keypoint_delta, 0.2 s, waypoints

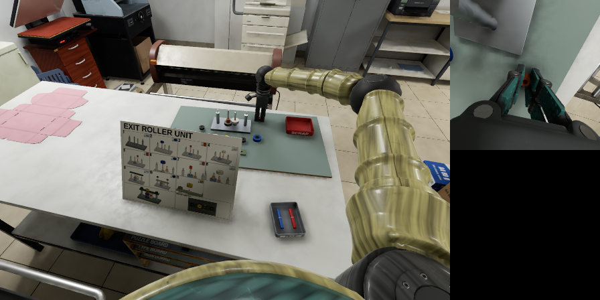R 181 689 910, 0 100 0, 14 0 99, 13. Base. Head -24 46. Camera 720, 0 72 70, 100 0 0

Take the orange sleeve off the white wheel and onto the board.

R500502500494500461506500538 B500500500 E500500
